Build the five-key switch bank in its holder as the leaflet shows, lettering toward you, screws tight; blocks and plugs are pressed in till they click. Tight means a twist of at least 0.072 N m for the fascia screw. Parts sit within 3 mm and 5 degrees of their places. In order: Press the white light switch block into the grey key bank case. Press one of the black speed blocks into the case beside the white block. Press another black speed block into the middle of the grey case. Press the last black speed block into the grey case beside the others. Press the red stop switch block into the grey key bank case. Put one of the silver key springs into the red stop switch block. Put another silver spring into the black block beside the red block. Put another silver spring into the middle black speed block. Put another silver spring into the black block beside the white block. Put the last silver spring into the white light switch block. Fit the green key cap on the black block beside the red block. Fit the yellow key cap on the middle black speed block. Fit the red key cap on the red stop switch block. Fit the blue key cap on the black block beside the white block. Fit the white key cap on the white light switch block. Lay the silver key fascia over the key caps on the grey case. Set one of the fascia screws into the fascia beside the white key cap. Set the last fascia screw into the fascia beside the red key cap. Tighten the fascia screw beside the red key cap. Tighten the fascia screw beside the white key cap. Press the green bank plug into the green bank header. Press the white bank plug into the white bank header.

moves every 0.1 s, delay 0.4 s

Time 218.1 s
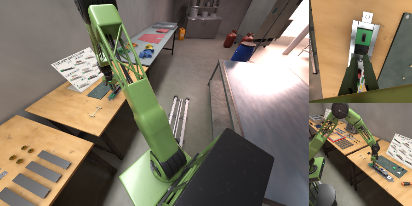C547 R403662437500600500402500481014e445508379

R500500500500517500493
R500500500500534500500
R500500500500541500500
R500500500500542500500
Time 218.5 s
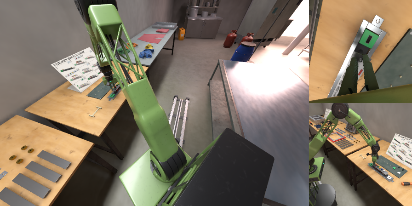C547 R403662437500600500408500460014e445508379

R500500500500542500500
R500500500500541500497
R500500500500541500500
R500500500500541500500
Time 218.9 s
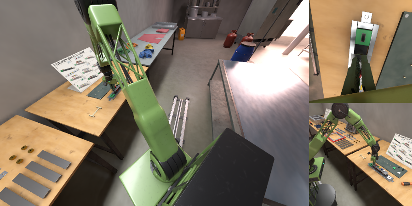C547 R403662437500600500400500498008e445508379

R500500500500542500500
R501500500500542500500
R501500500500541500500
R500500500500541500500
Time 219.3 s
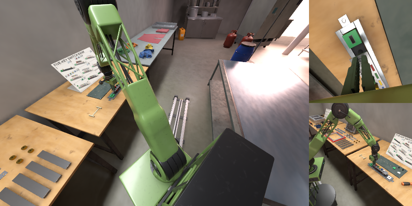C547 R403662437500600500417500556007e445508379

R500500500500541500500
R500500500500541500500
R500500500500541500500
R500500500500542500500
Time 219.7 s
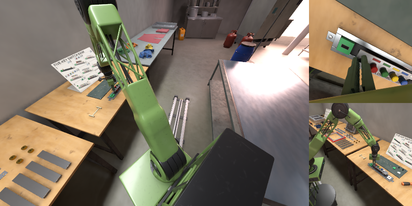C547 R403662437500600500465500594007e445508379

R500500500500542500500
R500500500500541500500
R500500500500541500500
R500500500500541500500
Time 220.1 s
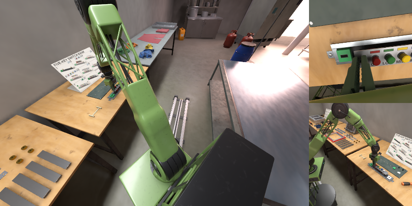C547 R403662437500600500525500597007e445508379

R500500500500541500500
R500500500500542500500
R500500500500542500500
R500500500500541500500
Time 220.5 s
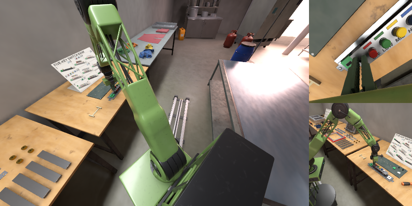C547 R403662437500600500581500558007e445508379

R500500500500541500500
R500500500500541500500
R500500500500541500500
R500500500500542500500
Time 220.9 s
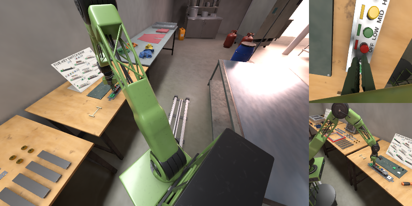C547 R403662437500600500600500508007e445508379

R500500500500542500500
R500500500500541500500
R500500500500541500500
R500501500500541500500
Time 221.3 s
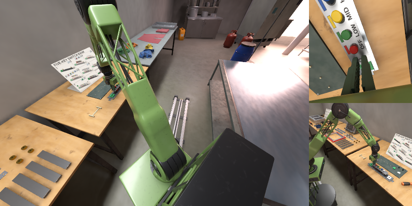C547 R403662437500600500586500449007e445508379

R500501500500541500500
R500501500500542500500
R500501500500542500500
R500501500500541500500
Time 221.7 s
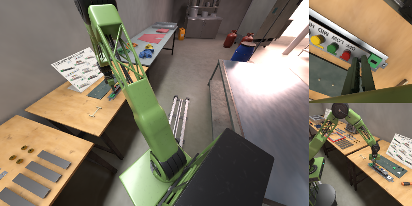C547 R403662437500600500541500409007e445508379

R500501500500541500500
R500501500500539500500
R500501500500524500500
R500501500500509500500
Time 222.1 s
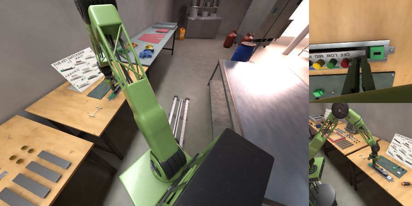C547 R403663437500600500481500402007e445508379

hold
hold
R500501500500482500506
R500500500500465500500
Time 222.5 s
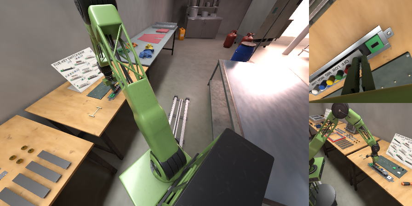C547 R403663437500600500435500424007e445508379

R500500500500458500500
R500501500500458500500
R500500500500458500500
R500500500500459500500
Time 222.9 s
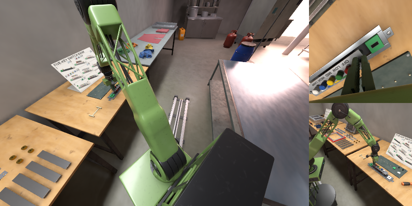C547 R403662437500600500447500415009e445508379

R500500500500459500500
R500500500500459500500
R500499500500459500500
R500500500500459500500
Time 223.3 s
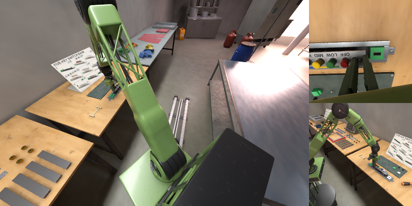C547 R403663437500600500499500400013e445508379

R500500500500458500500
R500500500500458500500
R500500500500459500500
R500500500500459500500
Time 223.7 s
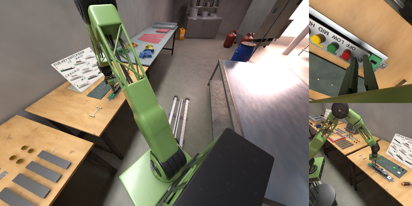C547 R403662437500600500562500422013e445508379

R500500500500459500500
R500500500500459500500
R500500500500459500500
R500500500500459500500
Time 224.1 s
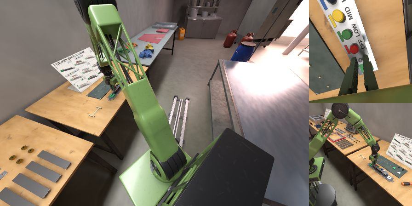C547 R403662437500600500594500465013e445508379

R500500500500459500500
R500500500500459500500
R500500500500459500500
R501500500500459500500
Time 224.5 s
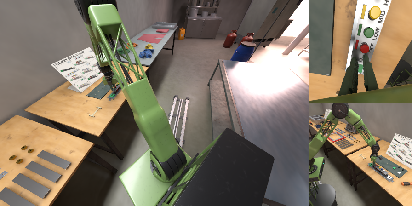C547 R403663437500600500597500525013e445508379

R500500500500458500500
R500500500500458500500
R500500500501459500500
R500500500501459500500
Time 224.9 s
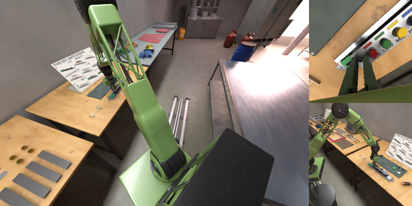C547 R403662437500600500565500576013e445508379

R500500500500459499500
R500500500500459499500
R500500500500459500500
R500500500500459500500
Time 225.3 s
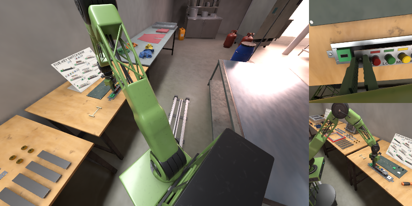C547 R403662437500600500501500600013e445508379

R500500500500459500500
R500500500500459500500
R500500500500459500500
R500500500500458500500
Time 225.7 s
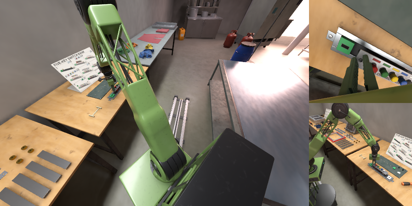C547 R403662437500600500450500587013e445508379

R500500500500458500500
R500500500500462500500
R500500500500476500500
R500500500
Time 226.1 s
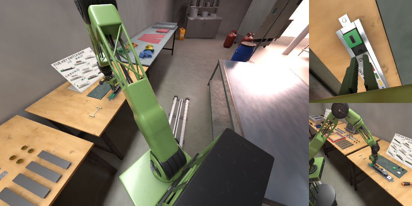C547 R403663437500600500409500542013e445508379

hold
hold
hold
R500500500500500500487
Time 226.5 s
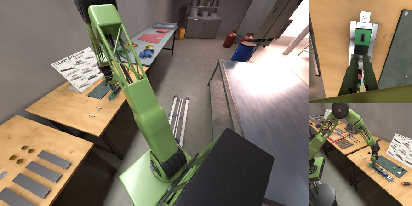C547 R403662436500600500400500491013e445508379

hold
hold
hold
R500500500500503500500
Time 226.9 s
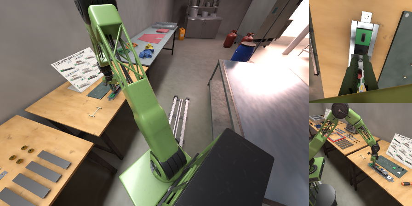C547 R403663437500600500400500491010e445508379

R500500500500517500500
R500500500500532500500
R500499500500539500500
R500499500500540500500
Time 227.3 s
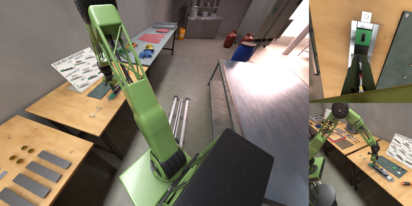C547 R403663437500600500400500493008e445508379

R500500500500541500500
R500500500500541500500
R500500500500541500500
R500499500500541500500
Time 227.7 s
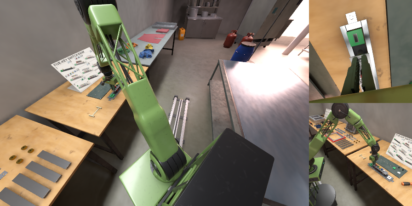C547 R403663437500600500407500537007e445508379

R500499500500541500500
R500500500500540500500
R500500500500540500500
R500500500500541500500
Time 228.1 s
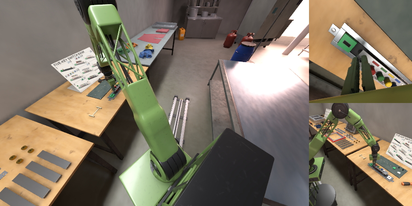C547 R403663437500600500445500584007e445508379

R500499500500541500500
R500499500500541500500
R500499500500541501500
R500500500500540501500
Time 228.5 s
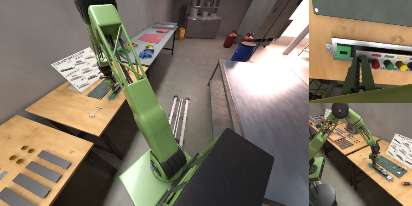C547 R403663437500600500510500600007e445508379

R500500500500540500500
R500500500500541500500
R500499500500541500500
R500499500500541500500
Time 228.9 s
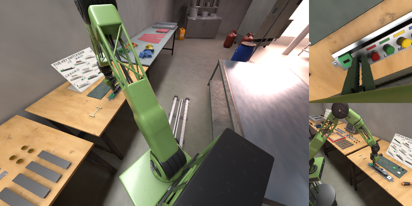C547 R403663437500600500559500581007e445508379

R500500500500541500500
R500500500500541500500
R500499500500540500500
R500499500500540500500
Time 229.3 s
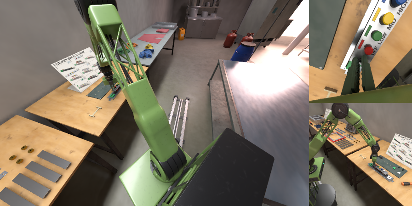C547 R403663437500600500597500526007e445508379

R500499500500541500500
R500500500500541500500
R500500500500541500500
R500500500500541500500
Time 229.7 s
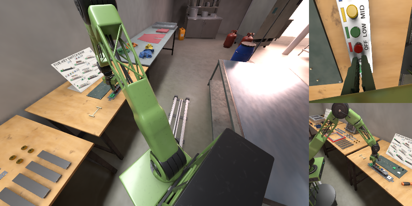C547 R403663437500600500597500474007e445508379

R500499500500541500500
R500499500500541500500
R500499500500541500500
R500500500501541500500
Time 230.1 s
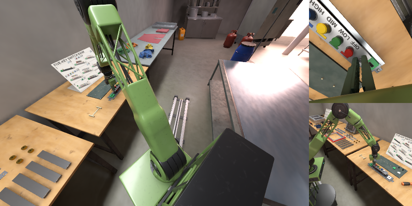C547 R403663437500600500558500419008e445508379

R500500500501541500500
R500499500500538500500
R501499500500524500500
R501500500500509500500
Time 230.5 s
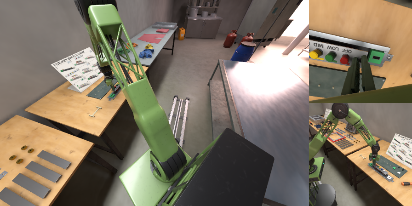C547 R403663437500600500502500400007e445508379

R500500500
hold
R500500500500500500510
R500500500500500500507
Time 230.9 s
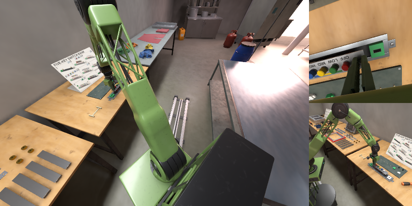C547 R403663437500600500466500406007e445508379

hold
hold
R500499500
R500495500
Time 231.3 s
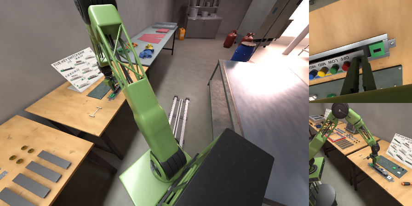C547 R403663437500600500466500406014e445508379

R500490500500498500500
R501486502500492501500
R501486504500485500500
R502490507500476500500
R503496509500468500500
